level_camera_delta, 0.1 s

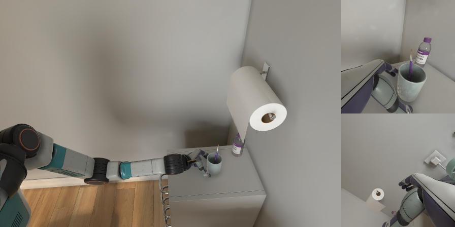R 93 465 118, 2 -6 100, 100 4 -2, 93, tips 15 -10 122, 21 103 119, 4 105 123, -13 105 119, -28 102 98. L 129 811 613, 67 74 -6, -9 0 -100, 87, tips 15 4 122, 24 -98 121, 6 -99 123, -9 -31 78, -18 -32 69. Camera 1461, -3 63 77, 100 5 0

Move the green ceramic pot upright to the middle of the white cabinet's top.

R500500500 L470480502500500500506t500506500i500495499m500494500r500500500l500500501
